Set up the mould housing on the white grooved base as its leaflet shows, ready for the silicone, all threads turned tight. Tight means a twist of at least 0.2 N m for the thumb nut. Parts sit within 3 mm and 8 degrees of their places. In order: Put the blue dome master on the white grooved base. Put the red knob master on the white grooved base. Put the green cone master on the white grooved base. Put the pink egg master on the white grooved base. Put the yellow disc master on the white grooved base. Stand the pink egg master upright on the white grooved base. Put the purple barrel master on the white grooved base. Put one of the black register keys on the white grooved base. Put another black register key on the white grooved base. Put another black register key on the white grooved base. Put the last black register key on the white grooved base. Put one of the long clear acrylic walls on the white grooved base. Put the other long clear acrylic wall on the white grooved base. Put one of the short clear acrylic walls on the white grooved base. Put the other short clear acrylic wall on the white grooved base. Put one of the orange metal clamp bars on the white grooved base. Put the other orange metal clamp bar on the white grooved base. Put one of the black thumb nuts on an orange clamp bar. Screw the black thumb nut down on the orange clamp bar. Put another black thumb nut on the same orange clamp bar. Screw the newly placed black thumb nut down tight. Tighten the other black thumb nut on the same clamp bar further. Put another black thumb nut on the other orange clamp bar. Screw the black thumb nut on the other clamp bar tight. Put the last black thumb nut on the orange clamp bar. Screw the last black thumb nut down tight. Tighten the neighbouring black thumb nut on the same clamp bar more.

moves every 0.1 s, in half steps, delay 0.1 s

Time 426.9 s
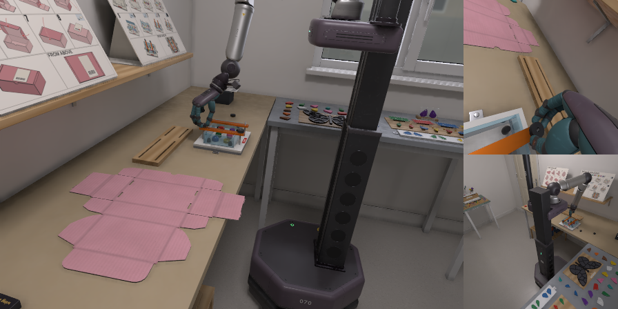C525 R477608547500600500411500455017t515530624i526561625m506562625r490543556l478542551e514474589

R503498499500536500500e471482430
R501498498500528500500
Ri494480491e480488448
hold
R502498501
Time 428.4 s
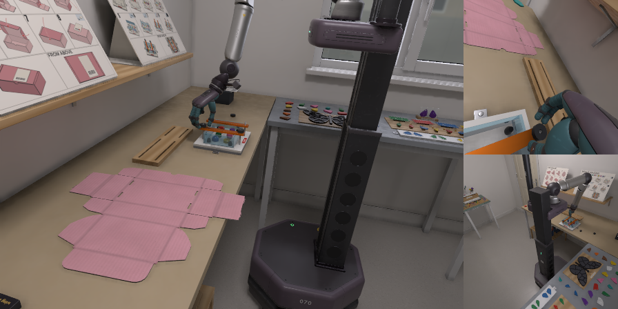C525 R477609545501600499419500441036t515521624i522571625m506572625r490542559l478541554e515475591

R495494513503404504500t500501500r500498505e653672634
R492492514500398504500r500499505l501499504e609658563
R496494507497390501500r500500502
R502496501496382500500r500500502
R504498497498378499500r500500501
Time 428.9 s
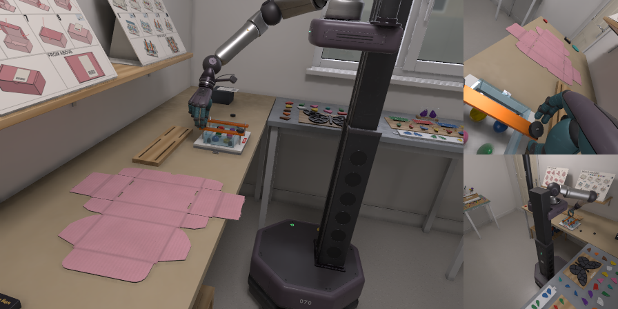C525 R476608547500600501479501402035t515522624i524571626m506572625r490540565l479539559e539504615

R505498498498376499500
R504498497500376500500
R504498497500398500500
R504498497500436500500
hold
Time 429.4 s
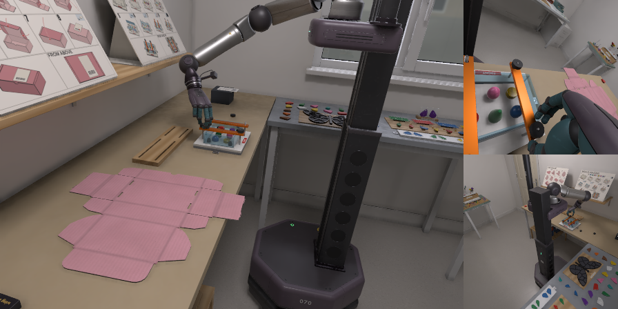C525 R477608547499600500557500418035t515522624i524571626m506572625r490540566l479539559e527511600

R503498499501492498500
R502498501
hold
hold
Rt500504500i500494500m500495500
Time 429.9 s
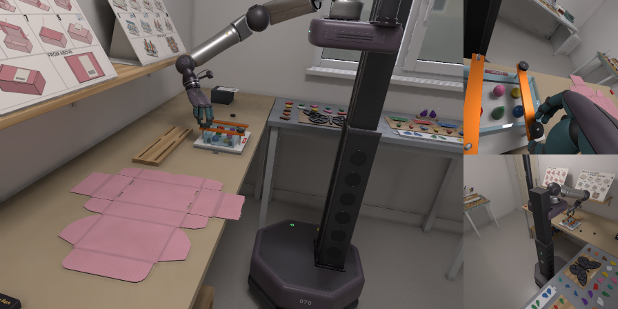C525 R477608547500600500563500422035t515522624i524571626m506572625r490540566l479539559e525510596

hold
R503498499500502500500t500504500i500494500m500495500
Rt500504500i500494500m500495500
R502498501500504500500i500494500m500495500
Rt500499500i500499499m500495500
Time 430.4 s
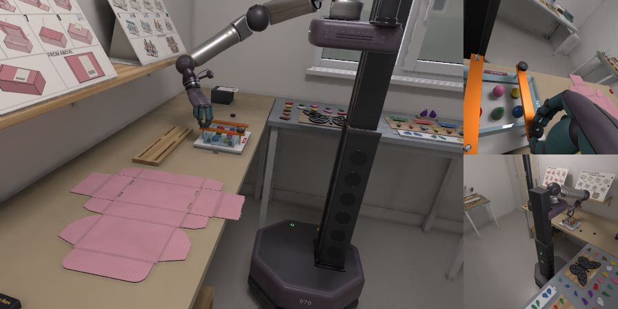C525 R477608546500600500562500422023t515526624i524563626m506564625r490540566l479539559e525510596

R502500501499506502500t500501500i500497499m500499500
R502500501499508502500t501514496i499491497m500494497r500500499l500500499
R504500502500516500500t503528491i498484495m500488494r500500497l500500497
R502498501500522500500t503531488i497483494m499486493l501500497
R502498501500530500500i496482494m499486494r500500497
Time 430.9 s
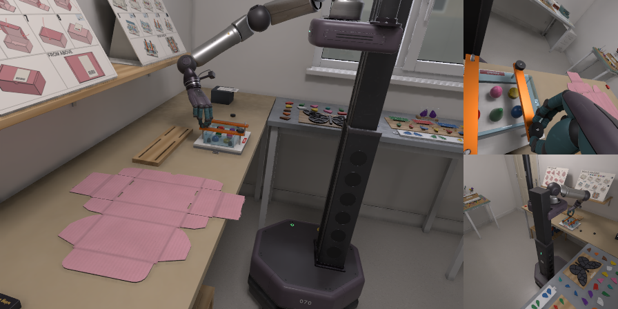C525 R477608546500600500556500417018t515529624i525562625m506562625r490540563l479539557e526511598

R502498501500534500500t504533487i496481493m499484493r500500497l501501498
R502498501500536500500t505533486i496480492l500500498
R500498500500536500500m500484492r500500497l500500498
R500498500500536500500t508533485l500500498
R500498500499536502500r500501497l500501498
